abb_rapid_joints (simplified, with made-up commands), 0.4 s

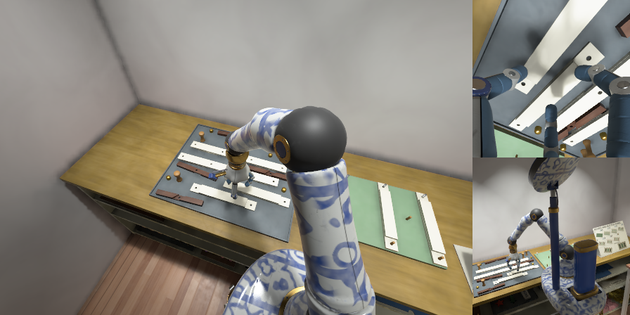R joints -39 35 4 106 -3 40 37, 397 306 89, -1 0 -100, 99 14 -1, 67, tips 0 -42 147, 36 20 146, -36 20 147. Torso joints 574. Base. Camera 12 176 773, 60 21 -78, 33 -94 0
MoveAbsJ [-39.3,35.2,3.7,105.5,-3.1,39.8,36.5], v10, fine, tool0;
g_MoveTo 66.8;
Set_thumb [0.0,-41.7,146.9];
Set_index [35.9,20.5,146.3];
Set_middle [-35.6,20.5,146.6];
Set_torso [573.7];
Set_base [0.0,0.0,0.0];

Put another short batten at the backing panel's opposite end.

MoveAbsJ [-46.8,40.9,1.6,99.0,-1.5,39.9,48.9], v200, fine, tool0;
g_MoveTo 67.0;
Set_thumb [0.0,-42.3,146.9];
Set_index [36.2,20.6,146.4];
Set_middle [-35.5,20.7,146.7];
Set_base [0.1,-0.1,0.0];
